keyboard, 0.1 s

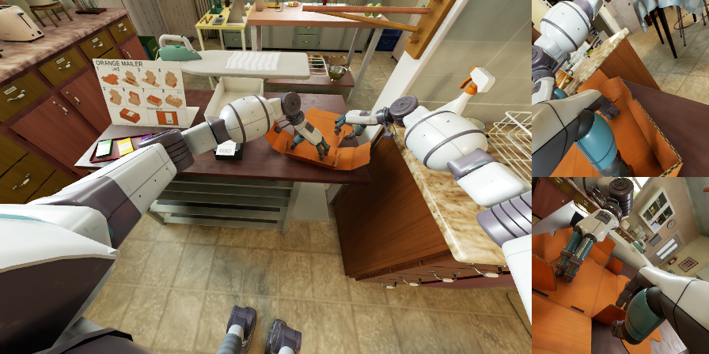R 369 570 654, -11 96 25, -82 -23 53, 28, tips 22 34 153, 30 82 155, 6 82 154. L 195 606 573, 8 99 13, -91 2 41, 119, tips 21 14 151, 30 -129 153, 6 -130 155. Base. Head 18 55. Camera 625, 0 82 58, 100 0 0

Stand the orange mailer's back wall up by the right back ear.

R> f1 L> x10 middle 0 -1 -1
